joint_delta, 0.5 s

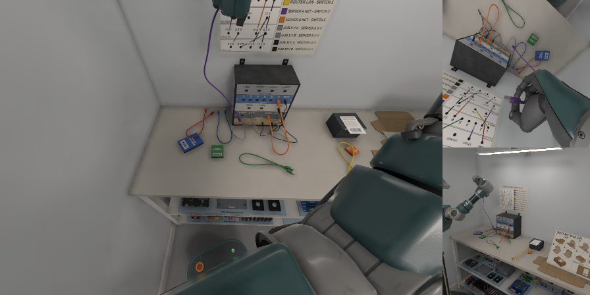R joints -29 137 54 97 -78 83 72, 567 -262 527, 83 -43 -35, -29 21 -93, 0, tips 17 35 106, 19 56 109, 7 45 63, -10 43 56, -22 42 51. Torso joints 721. Base. Camera 120 -31 632, 53 -21 -82, -37 -93 0

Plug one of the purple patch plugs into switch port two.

R484462515544448439420499t504518490i504482486m500499500r500499500l500500500 T501 B500500500
